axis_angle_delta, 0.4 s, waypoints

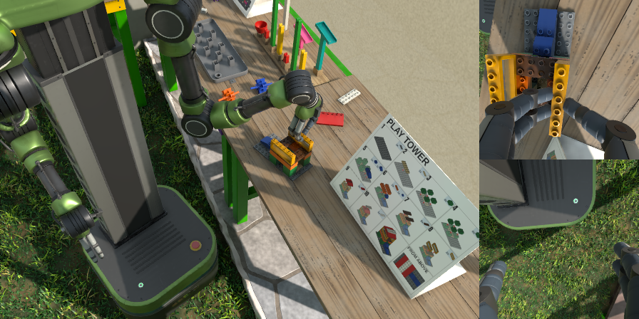R 72 -222 615, 0 0 -100, 100 0 0, 126, tips 0 -75 146, 12 74 147, -12 74 147. L 338 477 875, 0 -10 -99, -2 99 -10, 9, tips 0 12 143, 12 -14 146, -12 -14 146. Base. Camera 934 -285 1942, -47 40 -79, 64 77 0

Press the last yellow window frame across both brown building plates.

right index: 0.0 0.0 0.0; middle: 0.0 0.0 0.0
left position: -0.1 -0.1 -0.9; gripper: 0.0; thumb: 0.0 -2.1 -1.0; index: 0.0 2.2 -1.0; middle: 0.0 2.2 -1.0
base: 0.0 0.0 0.0
